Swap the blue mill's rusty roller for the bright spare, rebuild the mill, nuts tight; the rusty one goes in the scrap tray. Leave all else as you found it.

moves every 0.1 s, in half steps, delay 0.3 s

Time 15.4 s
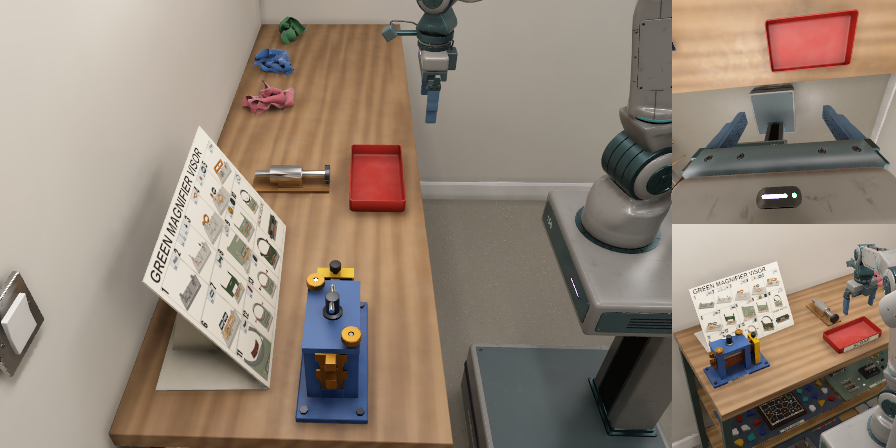C540 R545644510500600500504500600110e620560472

hold
B505500500
B516500500
B532500500
B547500500
B557500500
B561500500
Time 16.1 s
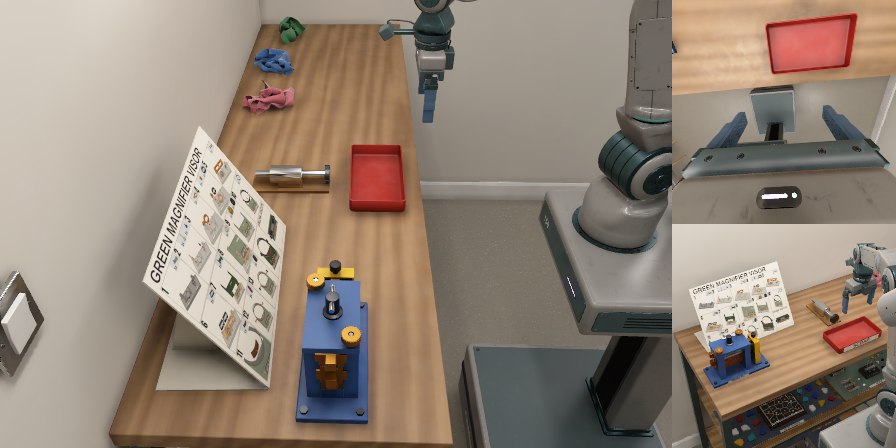C540 R542644511500600500504500600110e618560472

B559500500
B553500500
B541500500
B525500500
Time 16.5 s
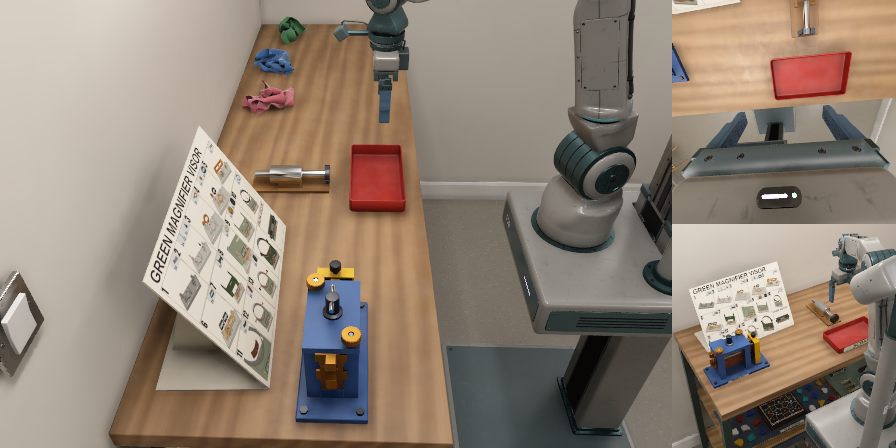C540 R519644512500600500504500600110e597560473

hold
hold
hold
hold
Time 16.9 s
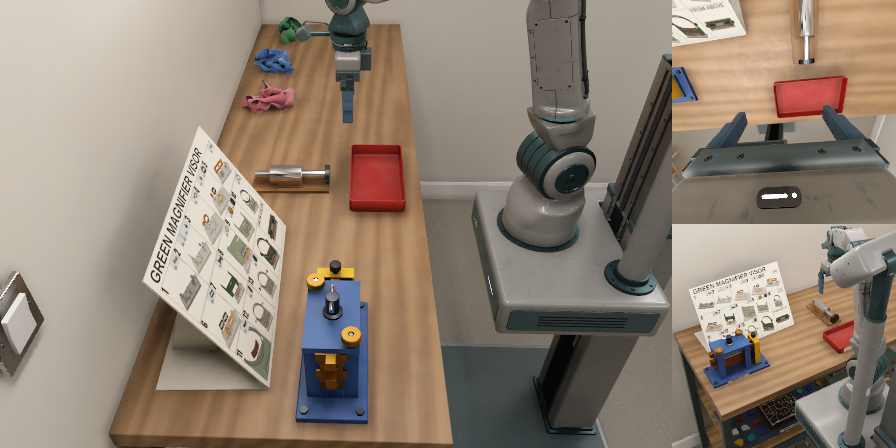C540 R504645512501600500504500600110e580560474

hold
hold
R500500481500498500474
R496502457500494500500
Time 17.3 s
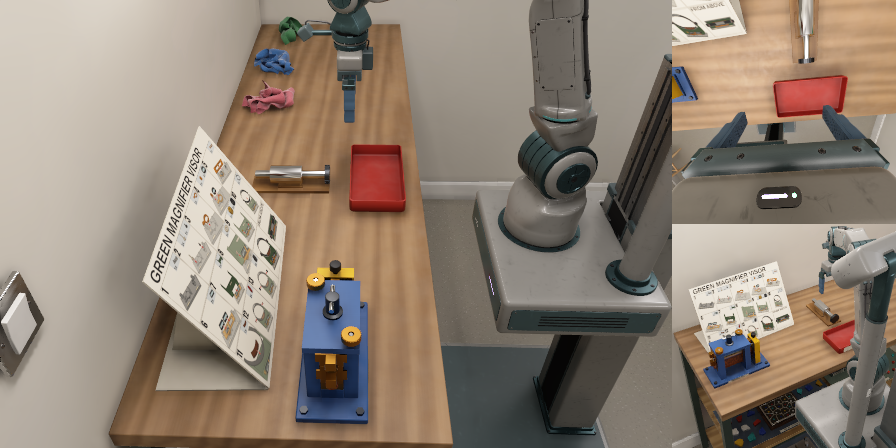C540 R504644512500600500504500600110e580560474

R493504426500478500500
R491506404500462500500
R490506392500448500500
R491506389500440500500
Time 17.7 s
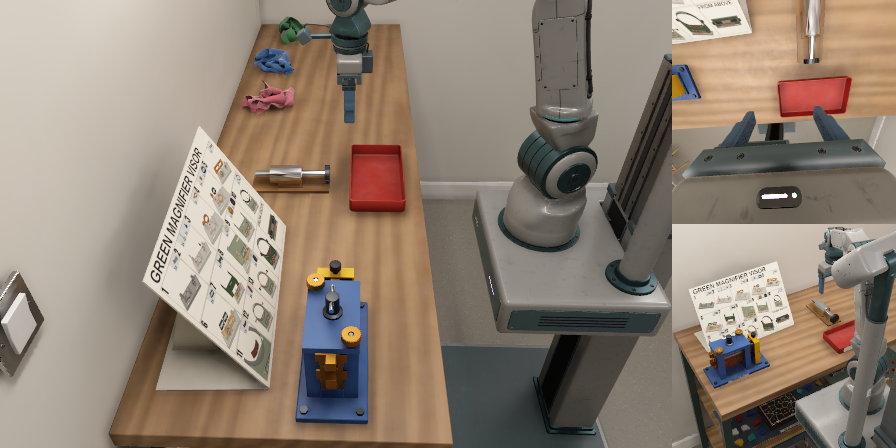C540 R504645507500600500501500600084e581560474

R491506389498436501500
R490506388498436501500
R490506388500436500500
R491508389500436500500
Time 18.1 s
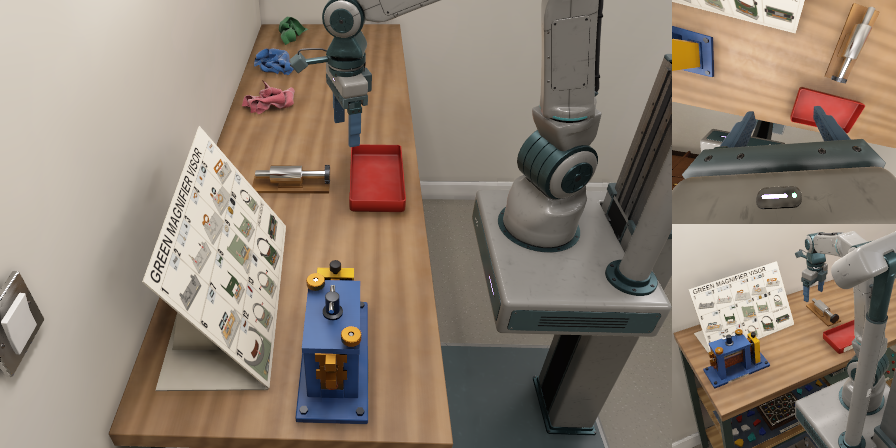C540 R502646486500600501465500594084e584559472

R491508389500436500500
R491506389500436500500
R490506388500436500500
R490506388499436498500
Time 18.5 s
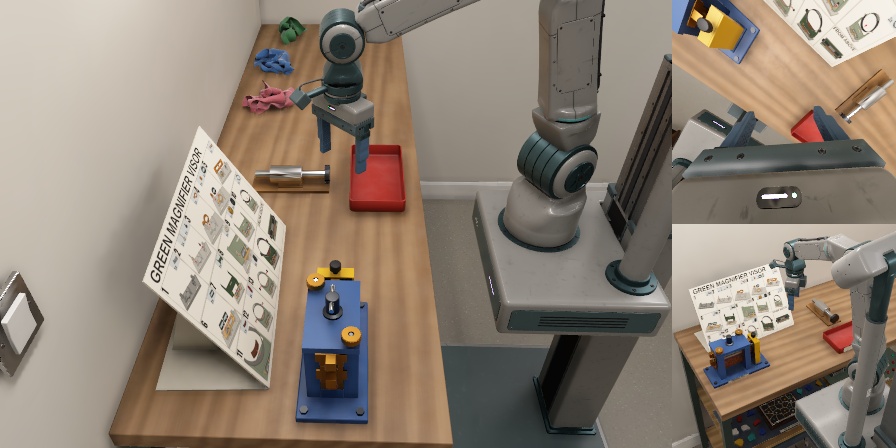C540 R500647463500600500428500569084e584560469

R491506389497438499500
R490506392498442501500
R492506406498456501500
R492504422500472500500e480512465
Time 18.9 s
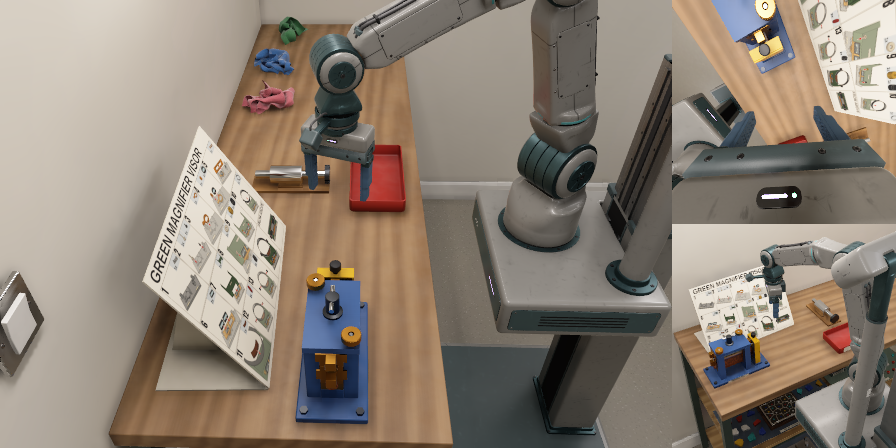C540 R498649441501600501405500531084e579561463

R495502448500488500500
R497502466
R500502486
R500500496
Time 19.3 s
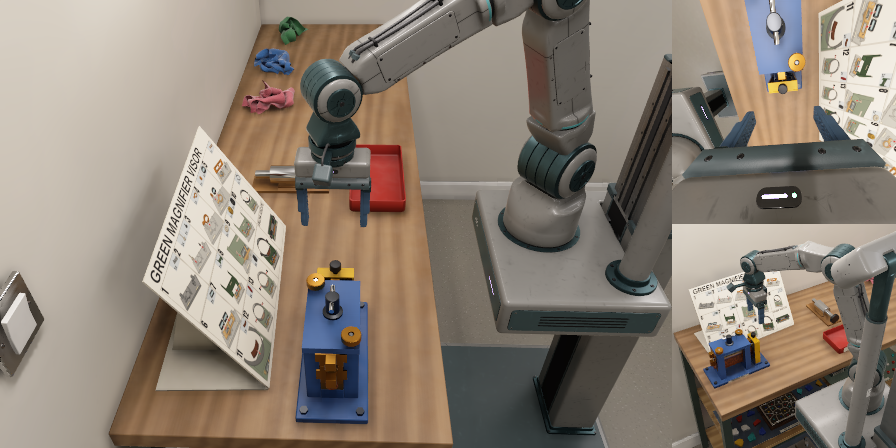C540 R496650423500600500400500504084e574563456

hold
hold
hold
R501520502500498500500
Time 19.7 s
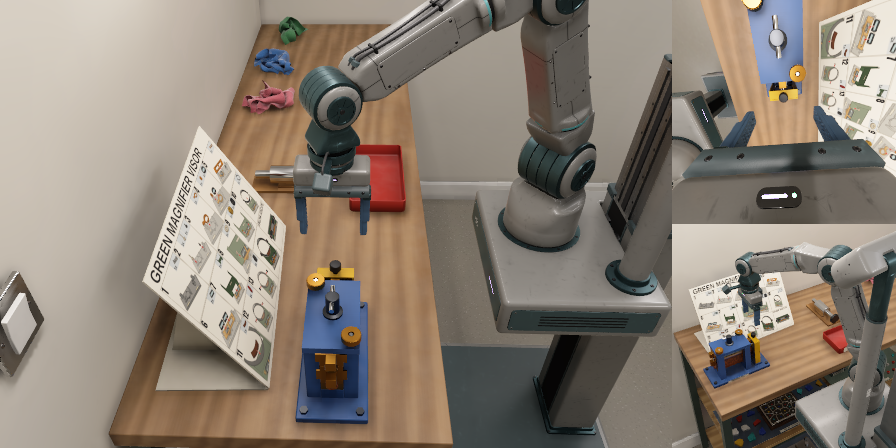C540 R496650420500600500400500504084e573564454

R501544502
R500576504
R500596504
R502608503
R500606500
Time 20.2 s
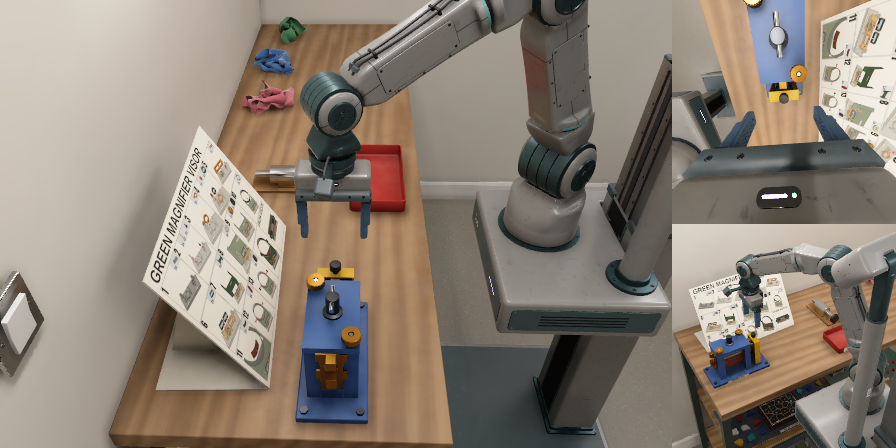C540 R497654420500600500400500503084e572565454

R500588500
R500568500
R500548500
R500538500
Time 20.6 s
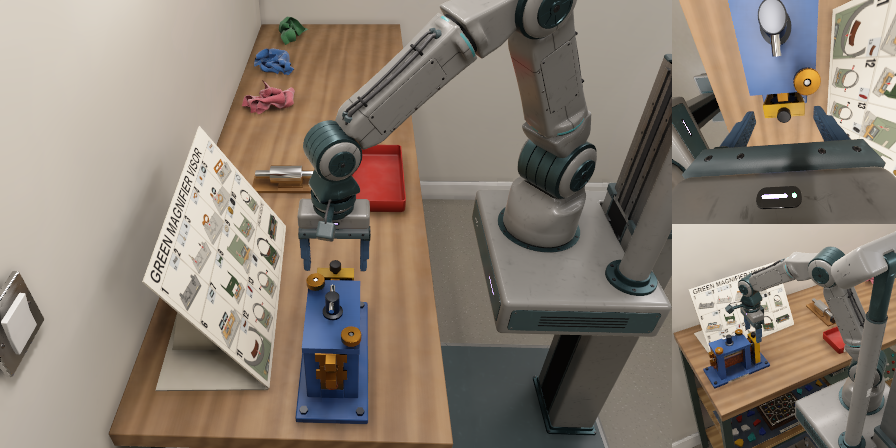C540 R497674421500600500400500503084e566568450

R500522500
hold
hold
R500498500500500500460
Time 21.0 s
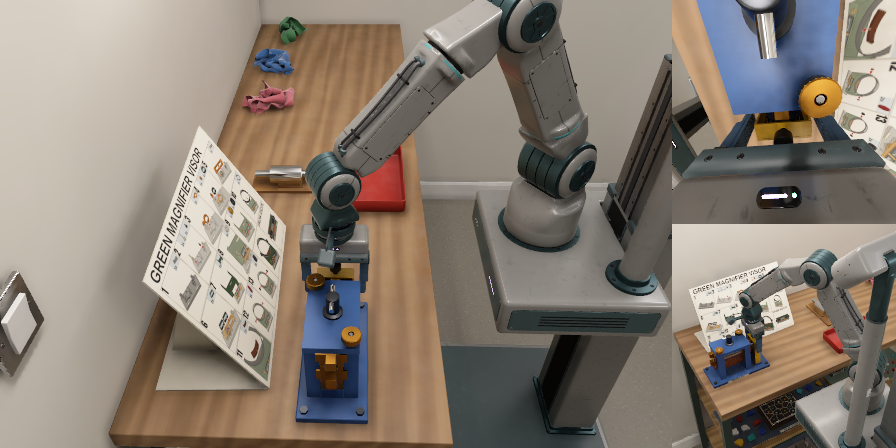C540 R497685421500600500400500503084e561571447

R500500500500500500460
R500500500500500500460
R501500502500500500490
R500500500500500500490
